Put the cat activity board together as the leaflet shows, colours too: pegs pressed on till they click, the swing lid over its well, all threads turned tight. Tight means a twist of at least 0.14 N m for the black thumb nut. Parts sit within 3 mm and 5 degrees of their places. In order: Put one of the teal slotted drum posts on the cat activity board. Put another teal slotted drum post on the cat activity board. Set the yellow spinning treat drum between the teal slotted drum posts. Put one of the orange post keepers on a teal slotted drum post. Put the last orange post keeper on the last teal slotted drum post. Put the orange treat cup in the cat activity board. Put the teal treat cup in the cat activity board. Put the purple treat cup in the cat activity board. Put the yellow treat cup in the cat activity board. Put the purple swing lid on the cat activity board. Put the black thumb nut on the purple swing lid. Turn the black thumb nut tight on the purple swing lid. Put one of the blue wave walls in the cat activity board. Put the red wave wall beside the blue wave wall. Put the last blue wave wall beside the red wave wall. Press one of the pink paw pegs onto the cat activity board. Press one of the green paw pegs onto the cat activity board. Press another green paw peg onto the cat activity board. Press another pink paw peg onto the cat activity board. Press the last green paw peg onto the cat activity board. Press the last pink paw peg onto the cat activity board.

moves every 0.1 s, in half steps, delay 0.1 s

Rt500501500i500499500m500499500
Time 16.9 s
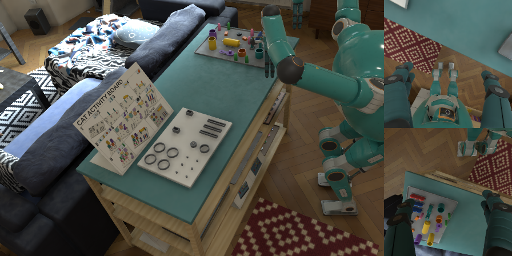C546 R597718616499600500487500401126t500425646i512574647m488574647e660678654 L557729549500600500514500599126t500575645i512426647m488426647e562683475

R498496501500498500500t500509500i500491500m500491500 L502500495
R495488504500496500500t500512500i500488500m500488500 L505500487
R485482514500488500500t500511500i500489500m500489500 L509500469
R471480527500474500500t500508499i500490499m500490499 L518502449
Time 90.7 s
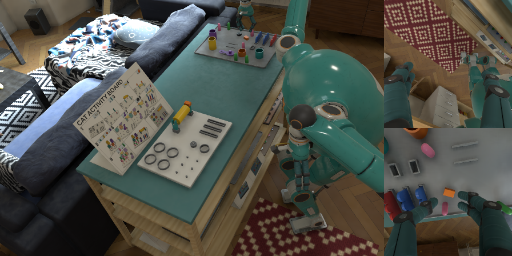C546 R544763682499600501420499560038t500472646i512527647m488527647e605699637 L556730409500600500492500600126t500575645i512426647m488426647e610707372

R500500500
hold
hold
R498506501
R498516501500502500500
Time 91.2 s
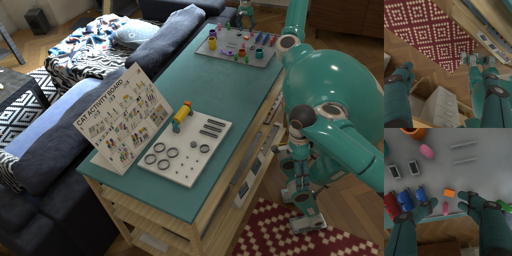C546 R544763682499600501421499561038t500472646i512527647m488527647e605699637 L556730409500600500492500600126t500575645i512426647m488426647e610707372

R498532501
R498544501
R498546501
R500542500e500514504
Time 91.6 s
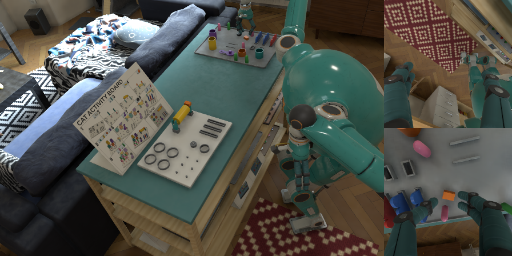C546 R544771682499600501422499562038t500472646i512527647m488527647e603701638 L556730409500600500492500600126t500575645i512426647m488426647e610707372

R502530499
R499518498
R500510500502502499500
hold
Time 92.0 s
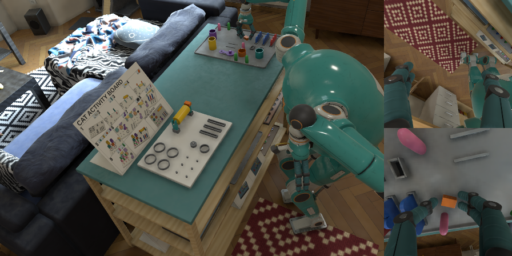C546 R544776682499600501422499562038t500472646i512527647m488527647e603702638 L556730409500600500492500600126t500575645i512426647m488426647e610707372

R500502500500500500500
hold
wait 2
R502498499t500505500i500495500m500495500
hold
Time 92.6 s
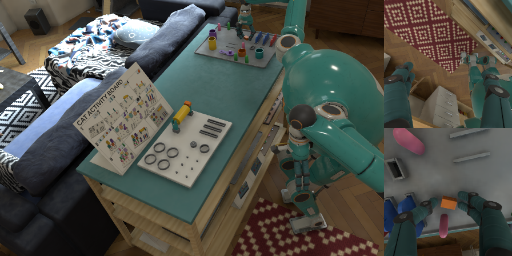C546 R544777682499600501422498562038t500472646i512527647m488527647e603702638 L556730409500600500492500600126t500575645i512426647m488426647e610707372

R502500499499498498500t500505500i500495500m500495500
R500500500t500505500i500494500m500495500
R500500500500500500500t500505500i500495500m500495500
Rt500505500i500495500m500495500
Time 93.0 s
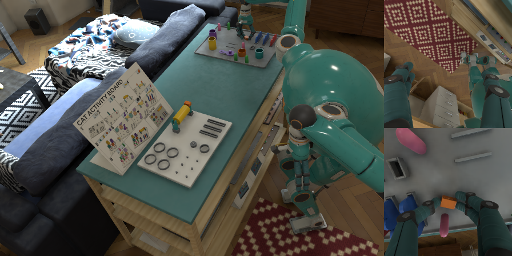C546 R544777682500600501421499562027t500478646i512521647m488521647e603702638 L556730409500600500492500600126t500575645i512426647m488426647e610707372

Rt500500499i500494500m500500499
R500498500i500494500
R498492501i500494500
R498482501i500494500
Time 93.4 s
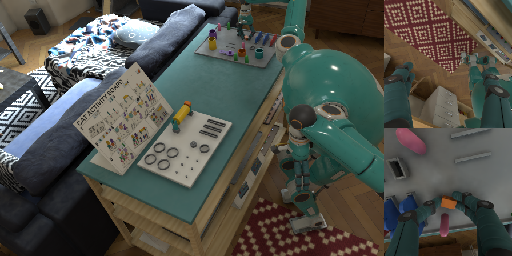C546 R544776682499600501421499562023t500479645i512515647m488521647e603702638 L556730409500600500492500600126t500575645i512426647m488426647e610707372

R498464501t500499500i500494499m500501500
R498448496i500494500
R492428488i500495500
R484416477t500503500i500498499m500498500
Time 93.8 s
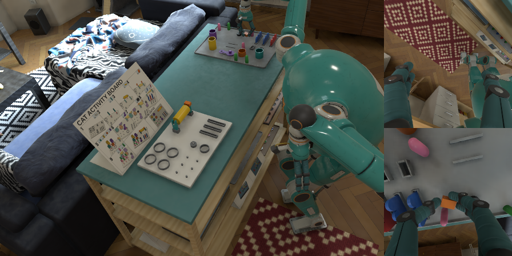C546 R543769682499600501422499562020t500478645i512508647m488522646e604700637 L556730409500600500492500600126t500575645i512426647m488426647e610707372

R473416458500498500500t500508498i500496497m500494499e502486495
R461426439500494500500t500504500i500498500m500496500e496490497
R448442421500494500500t500504501m500496501
R439460407500494500500m500497501
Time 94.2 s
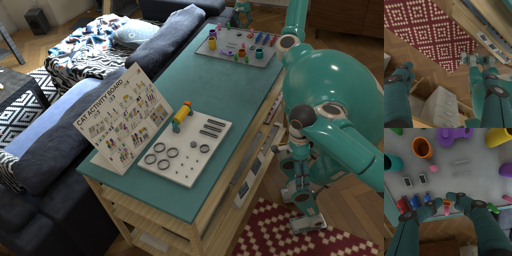C546 R538752673499600501420498560011t500483644i512504645m488519646e604697636 L556730409500600500492500600126t500575645i512426647m488426647e610707372

R435478398500492500500t500503500m500496500
R434490396497492499500t500505500m500494500
R433496395497492499500t500505500m500495500e452504515
R433498395500492500500t500505500m500495500e445508515
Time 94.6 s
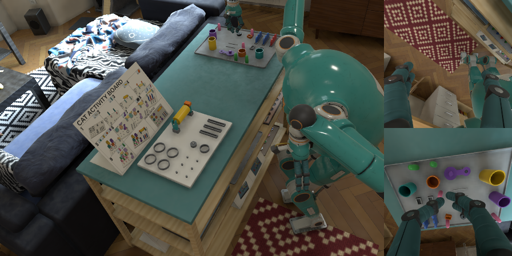C546 R524746652499600501417498556007t500485645i512504647m488515647e598695637 L556730409500600500492500600126t500575645i512426647m488426647e610707372

R435500394501492502500t500505500m500495500e435508514
R437500393498492501500t500505500m500495500e426510512
R435500394498492501500t500505500m500495500e413514509
R435500394498492501500t500501499i500499499m500498499
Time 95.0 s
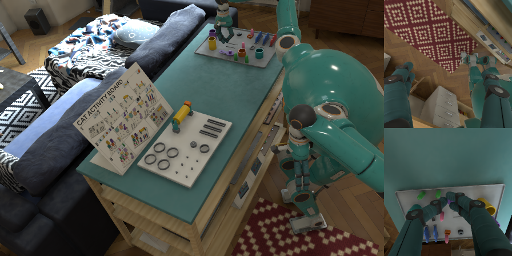C546 R510746629498600501414498551000t500491645i512504647m488509647e584697640 L556730409500600500492500600126t500575645i512426647m488426647e610707372

R437500393500492500500t500506497i500495498m500495498
R439500392500492500500t500510495i500492496m500492496
R438500390498492501500t500512494i500490495m500491496
R438500390498492501500t500505498i500496498m500497499
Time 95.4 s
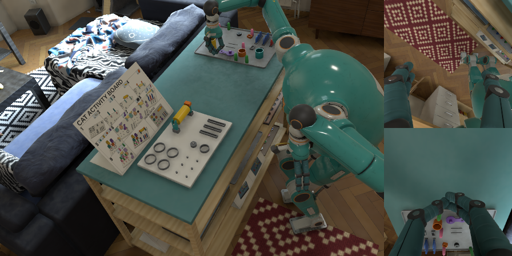C546 R496746605499600501411498546000t500495644i512503646m488505645e562701640 L556730409500600500492500600126t500575645i512426647m488426647e610707372

R441500391500492500500t500500501i500499500m500501501
R441500391500492500500t500500501e390522447
R440500389499492503500t500501500e397510434
R441500388499492503500
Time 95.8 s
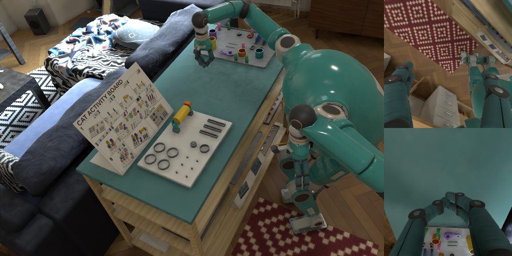C546 R483746581499600500409499541000t500495645i512503646m488505646e536707631 L556730409500600500492500600126t500575645i512426647m488426647e610707372

R443500387500492500500
R443500387500492500500
R444502389499492503500e433488408
R444500389499492503500e445480405
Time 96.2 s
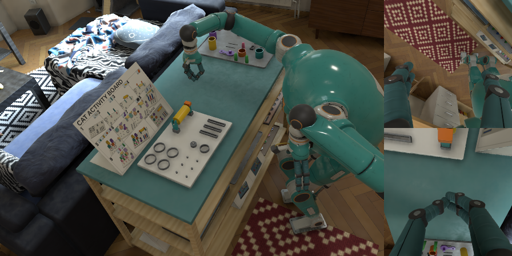C546 R471746557499600500406499535000t500495645i512504647m488505646e516709612 L556730409500600500492500600126t500575645i512426647m488426647e610707372

R446498388499492503500
R447500386498492501500
R445500387498492501500
R448500388501494502500
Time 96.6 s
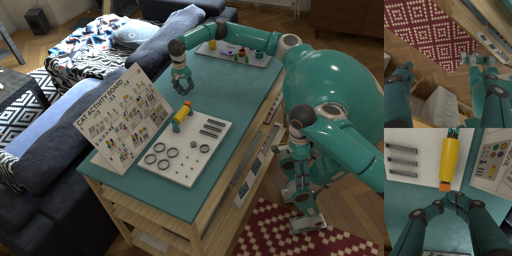C546 R459746532499600500404499530000t500495645i512504647m488505646e504707589 L556730409500600500492500600126t500575645i512426647m488426647e610707372

R453502398499494503500
R460508413499494503500
R469520437499496503500
R480528459499496503500
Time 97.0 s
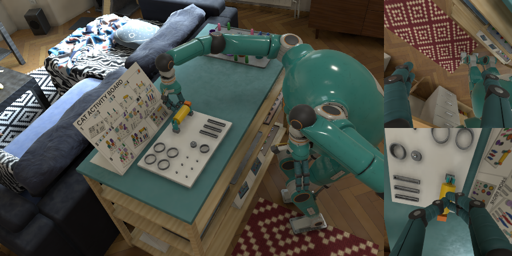C546 R448747508498600500403499525000t500495645i512504647m488505646e500707558 L556730409500600500492500600126t500575645i512426647m488426647e610707372

R489528481
R495522494
R498512501
R501506502
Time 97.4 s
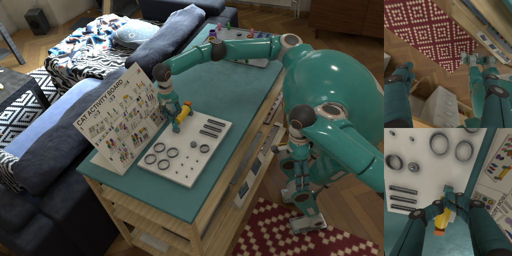C546 R446752505498600500403498523000t500495645i512504647m488505646e500709556 L556730409500600500492500600126t500575645i512426647m488426647e610707372

R500502500
hold
hold
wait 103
R502492504t500501499
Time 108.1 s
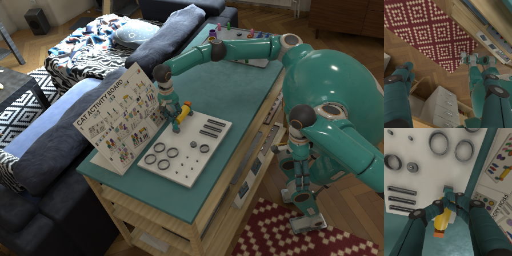C546 R446753505497600499403498523000t500495645i512504647m488505646e500709556 L556730409500600500492500600126t500575645i512426647m488426647e610707372

R504484509t500495500i500505500m500505500e500486509
R510478526502502499500t500484501i500516501m500516501e501482530 Le505494502
R519478549501504497500t500478501i500518500m500520501
R531486574501504497500t500480500i500521500m500520500
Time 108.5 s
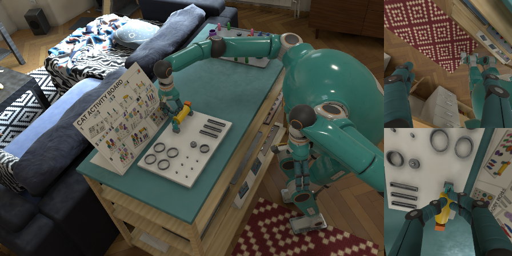C546 R448749508498600500403498524009t500486646i512511647m488513647e500707559 L556730409500600500492500600126t500575645i512426647m488426647e610706372

R539492590502506499500
R546500604504506498500i500509500
R549500610503506496500e527498616
R551498611503506496500e540488614
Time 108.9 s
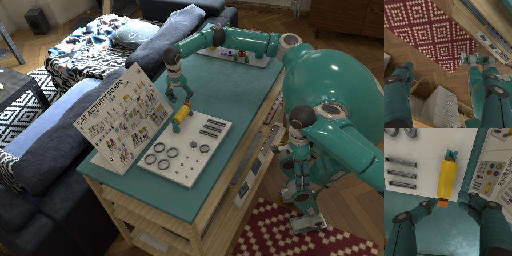C546 R456748529498600502404498528041t500471645i512528647m488529646e502708581 L556730409500600500492500600126t500575645i512426647m488426647e610707372

R551500611503508496500e550480607
R553500610502508495500e556488602
R554500612502506495500e562492596
R554500612503506496500e569496591
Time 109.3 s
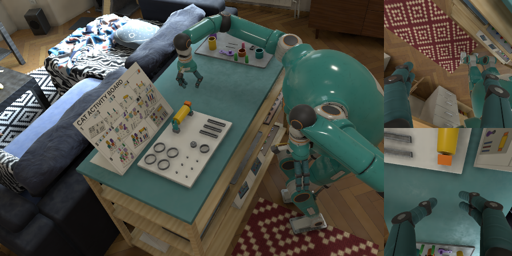C546 R468748552500600503406499533041t500470645i512528647m488529646e512705605 L556730409500600500492500600126t500575645i512426647m488426647e610707372

R555500609503506496500
R556502606503508496500
R556500606503508496500
R559500607503506496500
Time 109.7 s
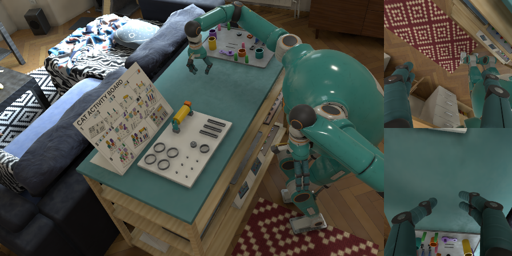C546 R480748576502600505408500538042t500470645i512528647m488529646e528704624 L556730409500600500492500600126t500575645i512426647m488426647e610707372

R559500607503506496500
R559500607503506496500
R560500606502508495500
R561500604503508496500
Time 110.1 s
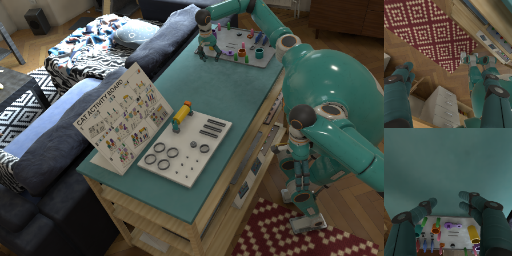C546 R493748600504600506409501542042t500470645i512528647m488529646e549703636 L556730409500600500492500600126t500575645i512426647m488426647e610707372

R561500604503506496500
R561500604503506496500
R563500603501508497500
R563500603503508496500e586494503
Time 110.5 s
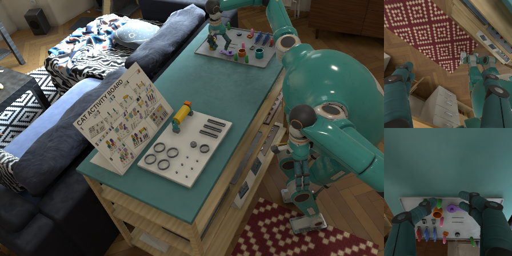C546 R506748622507599507412503547042t500470645i512528647m488529646e570700641 L556730409500600500492500600126t500575645i512426647m488426647e610707372

R566500604503506496500e577498498
R565500602503506496500e573496494
R565500602503506496500e565496491
R567502601503506496500e556498491
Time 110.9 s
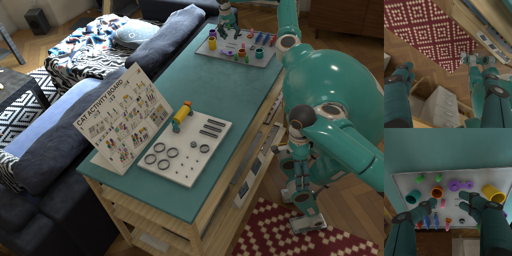C546 R521748645509599508414504551042t500470645i512528647m488529646e588699641 L556730409500600500492500600126t500575645i512426647m488426647e610707372

R567504601502508499500
R566510599502508499500
R566518595503506496500
R562532586503506496500
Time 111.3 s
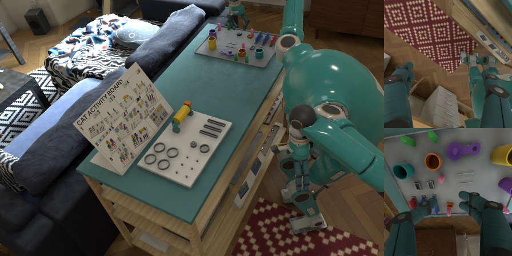C546 R535749666511599509417505556042t500470645i512528647m488529646e599698638 L556730409500600500492500600126t500575645i512426647m488426647e610707372

R551544573e517510498
R536550551502504499500e512514501
R522550532
R509540514
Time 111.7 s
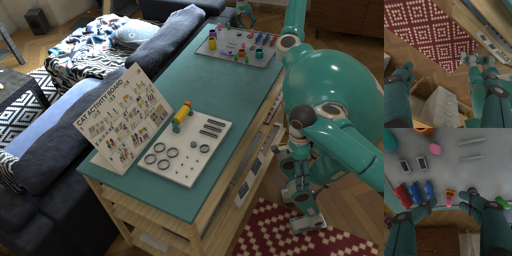C546 R545759680513599509419505559042t500470645i512528647m488529646e602700638 L556730409500600500492500600126t500575645i512426647m488426647e610707372

R502526504
R500512500502500499500
R500504500
hold
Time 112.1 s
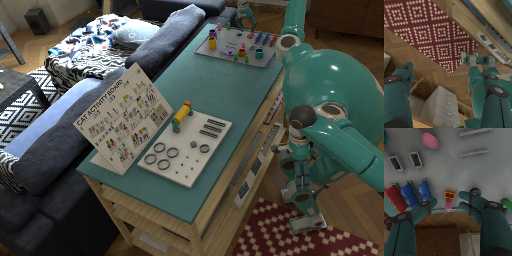C546 R546764682514599510419505559042t500470645i512528647m488529646e603701638 L556730409500600500492500600126t500575645i512426647m488426647e610707372

hold
R500500500
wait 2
R501506502t500502500i500498500m500499500
R504516505501502502500t500505499i500495499m500496499
R507530510503502501500t500501500i500498500m500499500
R510540511503502501500t500499500i500501500
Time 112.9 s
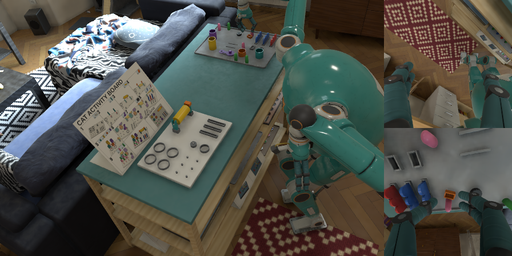C546 R547765682513599510420505559039t500472645i512527647m488528646e603701638 L556730409500600500492500600126t500575645i512426647m488426647e610707372

R509542509
R507538505
R504528505
R501518502
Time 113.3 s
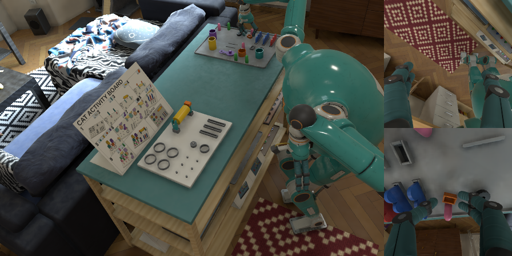C546 R548774684513599511420504560039t500471645i512527647m488528646e603702638 L556730409500600500492500600126t500575645i512426647m488426647e610707372

R501510502
hold
hold
hold
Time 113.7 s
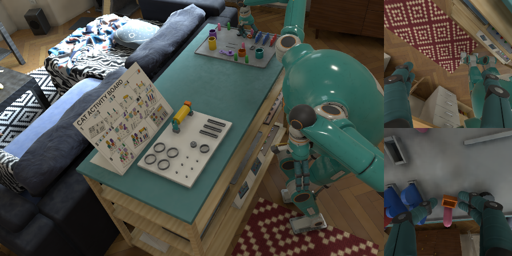C546 R549776684513599511420504560039t500471645i512528646m488528646e603702638 L556730409500600500492500600126t500575645i512426647m488426647e610707372

hold
Rt500504500i500495500m500496500
R501500497
Rm500496500
Rt500504500i500496500m500496500
R500500500500502500500i500496500m500496500
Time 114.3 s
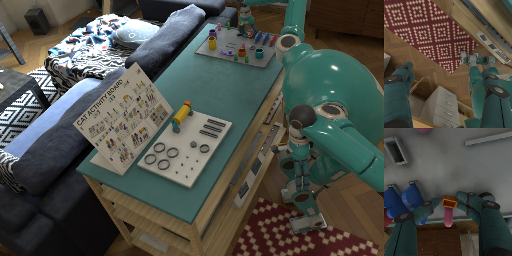C546 R549776684513599511420504560032t500475645i512523646m488524646e603702638 L556730409500600500492500600126t500575645i512426647m488426647e610707372

Rt500504500i500496500m500496500e503506501
Rt500504500i500496500m500496500
Ri500496500m500496500
R501494502t500498500i500496500m500501500
